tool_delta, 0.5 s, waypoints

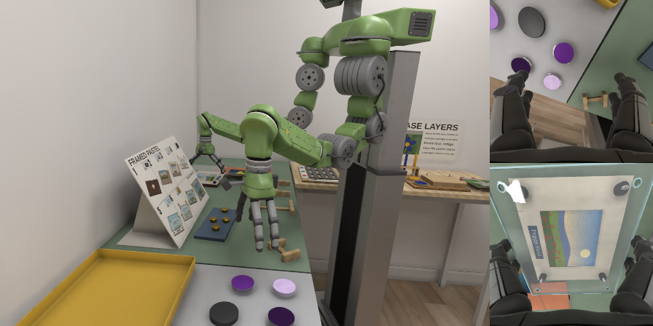R -182 431 1438, 0 100 0, -99 0 14, 126, tips 18 -91 135, 18 91 135, -18 92 135, -18 -91 135. L 38 339 657, 0 100 0, -32 0 95, 126, tips 18 74 147, 18 -74 147, -18 -74 147, -18 74 147. Base. Camera 478, 1 26 97, 100 -4 0

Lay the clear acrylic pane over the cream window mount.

R499501522500501502500t500505503i500489506m500492504r500513507 L500500500 B500500500
